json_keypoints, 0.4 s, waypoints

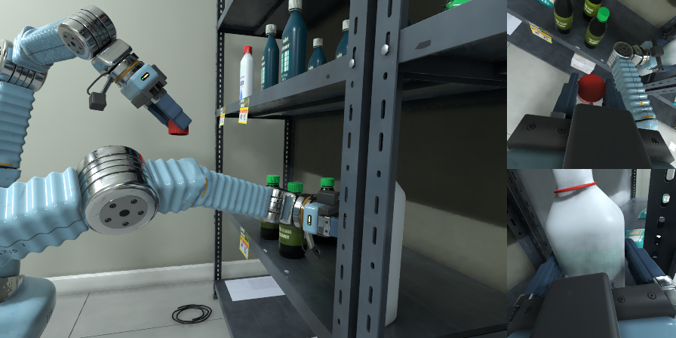R 793 -216 160, 56 -83 0, -83 -56 1, 94. L 481 34 325, 71 14 -69, 31 -94 13, 38. Camera 451 -643 307, 27 96 -11, 96 -27 2
{"right": {"points": [726.2, -116.5, 160.4, 840.3, -184.5, 159.7, 745.6, -247.9, 160.3]}, "left": {"points": [395.4, 17.7, 407.9, 489.6, 6.9, 328.7, 471.7, 61.9, 321.4]}}

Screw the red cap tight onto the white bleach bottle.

{"right": {"points": [725.8, -116.1, 160.5, 823.8, -194.8, 160.1, 761.6, -236.6, 160.5]}, "left": {"points": [395.3, 18.0, 407.9, 483.6, 25.2, 326.4, 477.5, 44.1, 323.8]}}
